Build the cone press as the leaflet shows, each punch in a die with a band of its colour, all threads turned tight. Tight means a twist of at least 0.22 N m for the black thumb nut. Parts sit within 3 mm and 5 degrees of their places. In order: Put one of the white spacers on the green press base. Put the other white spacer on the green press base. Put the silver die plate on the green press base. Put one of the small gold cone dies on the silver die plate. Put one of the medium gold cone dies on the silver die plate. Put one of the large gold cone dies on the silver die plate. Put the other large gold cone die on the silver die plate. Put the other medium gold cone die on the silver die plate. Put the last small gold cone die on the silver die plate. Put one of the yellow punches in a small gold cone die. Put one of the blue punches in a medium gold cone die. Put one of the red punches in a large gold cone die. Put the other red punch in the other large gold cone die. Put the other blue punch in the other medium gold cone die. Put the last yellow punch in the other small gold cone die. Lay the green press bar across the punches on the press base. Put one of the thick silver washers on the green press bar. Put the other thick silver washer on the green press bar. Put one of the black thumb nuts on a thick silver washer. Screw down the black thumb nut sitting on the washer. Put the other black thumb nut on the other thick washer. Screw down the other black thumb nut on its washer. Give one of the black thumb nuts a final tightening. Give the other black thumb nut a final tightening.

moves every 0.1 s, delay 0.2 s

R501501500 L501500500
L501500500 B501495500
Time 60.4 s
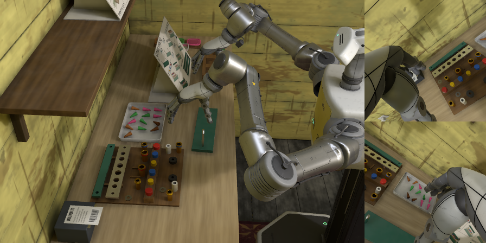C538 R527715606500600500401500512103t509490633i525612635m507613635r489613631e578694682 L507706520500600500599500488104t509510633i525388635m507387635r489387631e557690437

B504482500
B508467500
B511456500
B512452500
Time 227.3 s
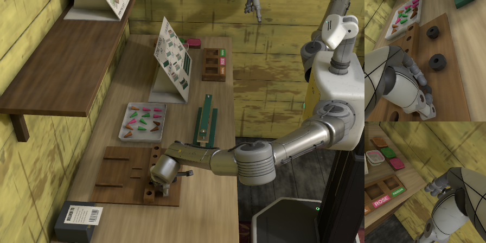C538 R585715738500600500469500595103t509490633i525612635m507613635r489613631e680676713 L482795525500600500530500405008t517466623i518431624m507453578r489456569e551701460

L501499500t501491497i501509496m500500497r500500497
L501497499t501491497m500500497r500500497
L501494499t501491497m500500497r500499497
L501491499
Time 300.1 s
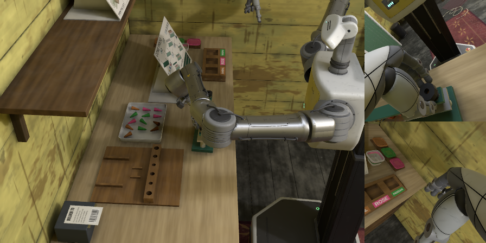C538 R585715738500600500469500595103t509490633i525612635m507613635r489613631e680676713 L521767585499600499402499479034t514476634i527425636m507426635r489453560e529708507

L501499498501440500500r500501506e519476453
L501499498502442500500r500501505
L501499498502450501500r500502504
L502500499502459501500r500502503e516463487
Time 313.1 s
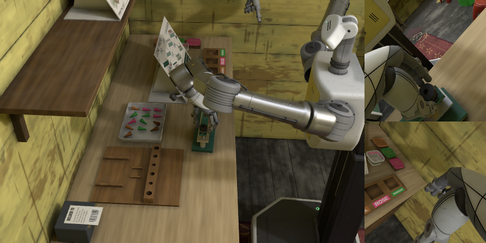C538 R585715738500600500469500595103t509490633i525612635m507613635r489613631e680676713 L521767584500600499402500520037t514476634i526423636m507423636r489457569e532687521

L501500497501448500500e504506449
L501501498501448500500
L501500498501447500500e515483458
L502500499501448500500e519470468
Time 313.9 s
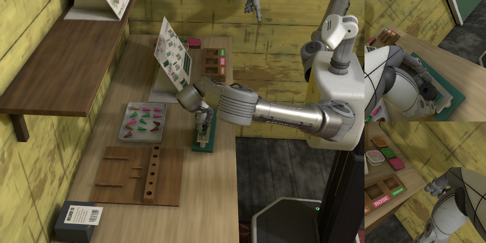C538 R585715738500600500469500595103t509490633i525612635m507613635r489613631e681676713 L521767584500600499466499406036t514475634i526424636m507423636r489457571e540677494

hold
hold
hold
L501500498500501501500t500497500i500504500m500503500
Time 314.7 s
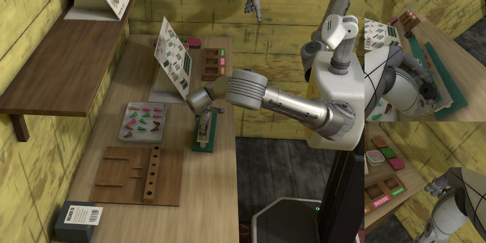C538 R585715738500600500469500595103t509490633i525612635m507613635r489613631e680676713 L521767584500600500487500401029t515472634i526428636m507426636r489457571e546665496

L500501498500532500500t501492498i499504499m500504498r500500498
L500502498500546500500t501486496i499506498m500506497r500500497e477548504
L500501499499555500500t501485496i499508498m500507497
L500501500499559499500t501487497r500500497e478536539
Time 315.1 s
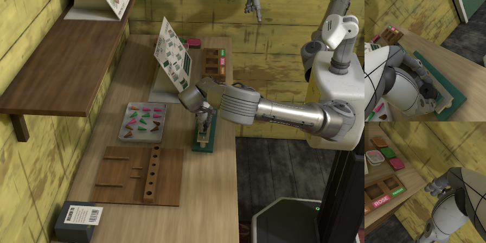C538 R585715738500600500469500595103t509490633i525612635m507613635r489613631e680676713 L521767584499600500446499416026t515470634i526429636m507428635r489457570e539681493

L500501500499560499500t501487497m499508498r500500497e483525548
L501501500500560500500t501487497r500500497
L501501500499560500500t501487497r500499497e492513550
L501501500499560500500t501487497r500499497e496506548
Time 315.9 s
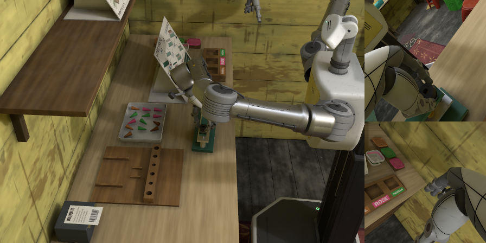C538 R585715738500600500469500595103t509490633i525612635m507613635r489613631e680676713 L520767584500600501419499558025t515471634i526431636m506429636r489455563e530695522

L502501500499541501500t501486496m500506498r500499499
L502501499499524501500t500486496
Lt500486497
L502501499500502500500t500486497
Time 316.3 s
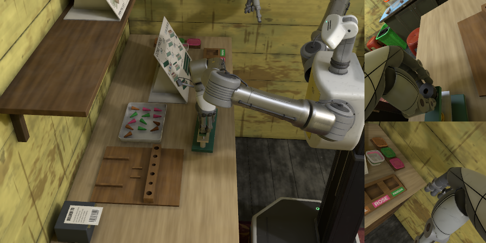C538 R585715738500600500469500595103t509490633i525612635m507613635r489613631e680676713 L520767584499600500475500597025t515471634i526431636m506429636r489454561e532688531

Lt500486497
Lt500486496
Lt500489497i499505498m500505498
L502501499500501500500t500496499i500502499m500502499
L502501499500502500500t500501500i500499500m500499500
hold
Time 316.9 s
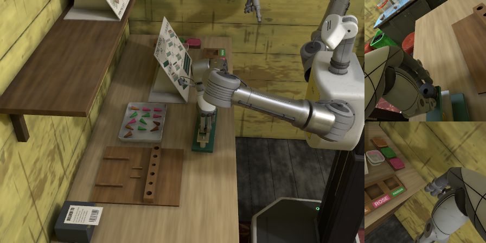C538 R585715738500600500469500595103t509490633i525612635m507613635r489613631e680676713 L520767584500600500476500597025t515471634i526430635m506429636r489454561e532688531

L502500499500498500500t500501500i500499500m500499500
L502501499500486500500i500499500m500499500e501498504
L501501498500472500500t500503500i500497500m500497500
L501500498500460500500t499504500i499493500m500496500r500501503e500500496
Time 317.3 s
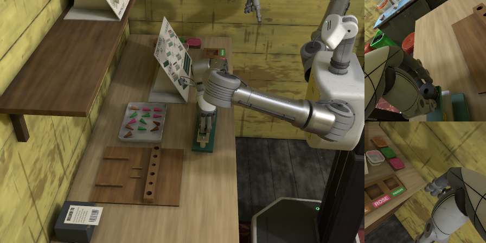C538 R585715738500600500469500595103t509490633i525612635m507613635r489613631e680676713 L521767584500600500474500597029t515473634i526429636m506427636r489454561e532688531

L500500498501452500500r500501506
L500501498501448500500t500501500i499497500e499499485
L501501498501447500500t500499500r500501506
L501500498501448500500i500501500r500501505e500496472
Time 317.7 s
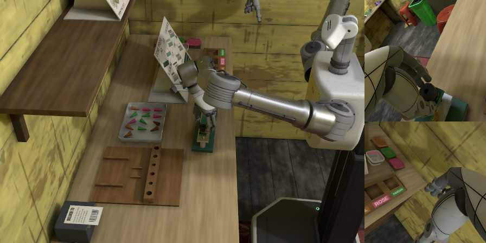C538 R585715738500600500469500595103t509490633i525612635m507613635r489613631e680676713 L521767584499600500418499557038t514477634i525422636m506423636r489455566e532688527

L501500498501448499500
L501500498501448500500r500501502e502501457
L501501498501447500500e503508449
L501500498501447500500r500500501
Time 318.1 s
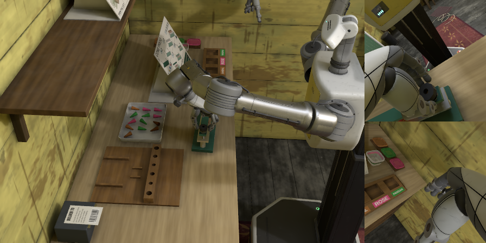C538 R585715738500600500469500595103t509490633i525612635m507613635r489613631e681676713 L521767584499600499401499484036t514476634i525423636m506423636r489456570e532687513

L501500498502447500500e514485457
L502500498502448501500e519471467
L502500499502449501500e522460479
L502500499502456500500
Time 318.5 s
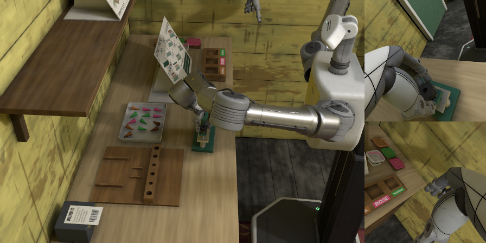C538 R585715738500600500469500595103t509490633i525612635m507613635r489613631e681676713 L521767584500600499433499425036t514475634i525423636m506423636r489456571e536685498

L501500499501464500500e521454511
L501500499501479501500
hold
hold
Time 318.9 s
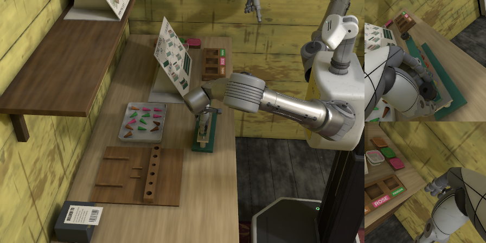C538 R585715738500600500469500595103t509490633i525612635m507613635r489613631e680676713 L521767584500600499487499401036t514475634i525423636m506423636r489456571e544668496

hold
L501501498500501500500t500498500i500503500m500502500
L502501500500502500500t501495500i500506500m500506500
L502501500500503500500
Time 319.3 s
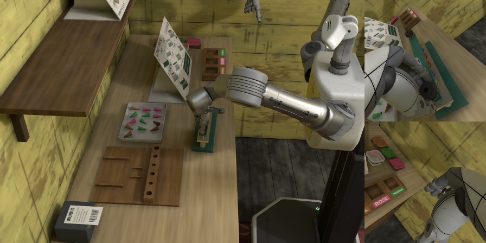C538 R585715738500600500469500595103t509490633i525612635m507613635r489613631e680676713 L521767584500600500489500401036t514475634i525423636m506423636r489456571e546664497

L501501500500507500500t501495500i500506500m500506500
L501501499500519500500t500500499i500502499m500502499
L500501498500532500500t500494499i500503499m500503499r500500499e481544489
L500501498500545500500t501487497i499505499m500504498r500500497e477548504
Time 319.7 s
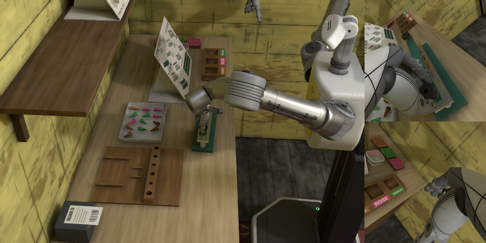C538 R585715738500600500469500595103t509490633i525612635m507613635r489613631e680676713 L521767584499600500475499403028t515473635i526429636m506428636r489456571e543671494

L501501499500555499500t501485497i499508498m500507497e477543522
L501501499500559499500t501487497m500508497r500500497
L501501500500560500500t501487496i499510497m500509497r500500497e483526546
L501501499499559500500t501486497i499509498r500500497
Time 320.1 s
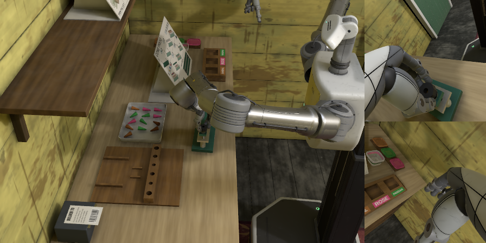C538 R585715738500600500469500595103t509490633i525612635m507613635r489613631e680676713 L521767584499600500416500446026t515470634i526428636m506428635r489456568e534689500

L501501499499560500500t501486497r500500497e492511551
L501501499499560500500t501486496m500507497r500499497
L501501500499559501500t501485496r500499497e499502541
L501501500499560502500t501486496r500499497e503489538
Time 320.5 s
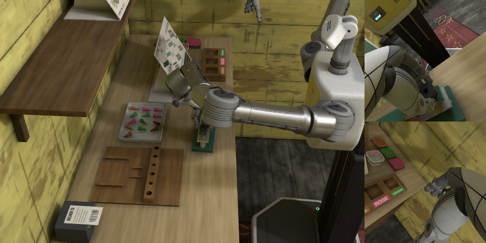C538 R585715738500600500469500595103t509490633i525612635m507613635r489613631e681676713 L521767584500600502404500529025t515471634i526429636m506429635r489456565e530695518

L502501500499559502500t501486497r500499497e505484531
L502501500498551501500t501486496e508478523
L502501499499541501500t501486496m501507498r500499498e507480516
L502500499499524501500t501485496r500499499
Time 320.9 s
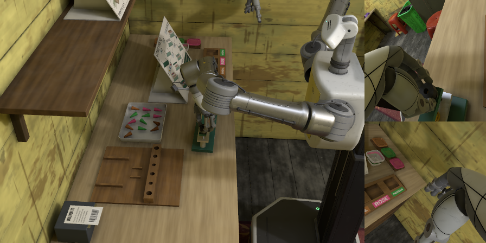C538 R585715738500600500469500595103t509490633i525612635m507613635r489613631e680676713 L521767584500600501449499586025t515471634i526429636m506429635r489455561e531692528

Lt501486497
Lt501485497
Lt501485497
Lt501490498i499505499m500504499
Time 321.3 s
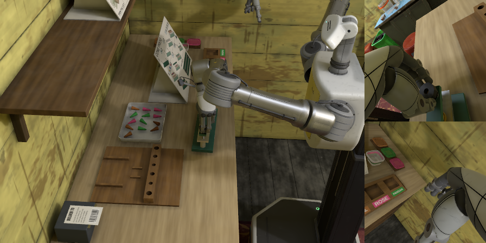C538 R585715738500600500469500595103t509490633i525612635m507613635r489613631e680676713 L521767584500600500476500597025t515471634i526429636m507429636r489454560e532688531

L501501499500501500500t500497499i500502499m500501499
L501501499500502500500t500501500i500500499m500500499
Li500499500m500499500
L501501499500498501500t500501500
L501500499500486500500i500499500m500499500
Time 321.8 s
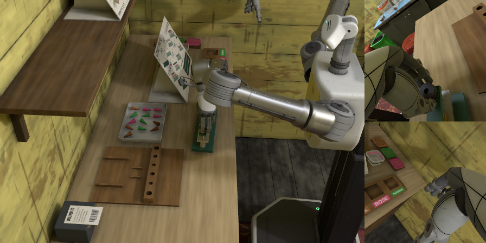C538 R585715738500600500469500595103t509490633i525612635m507613635r489613631e680676713 L521767584500600500477500597028t515472634i527428635m507428635r489454560e532687531

L501500498501472500500t500503500i500497500m500497500e500499500
L500501498501459500500t499504500i500496500m500496500
L500501498500452500500e499501491
L501501498500449500500m500498500r500501501
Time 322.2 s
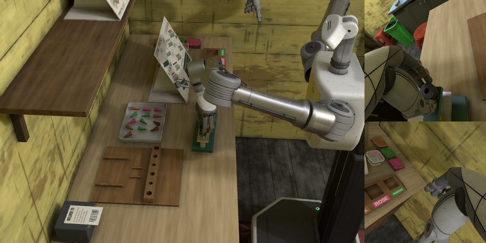C538 R585715738500600500469500595103t509490633i525612635m507613635r489613631e680676713 L521767584500600500451500587032t514474634i527426636m507426636r489454560e532687531

L501500498501448500500t500499500i499499500r500502505e499498477
L501500497501447500500r500501506
L500500497501447500500r500501506
L501501498501447499500r500501506e502503456
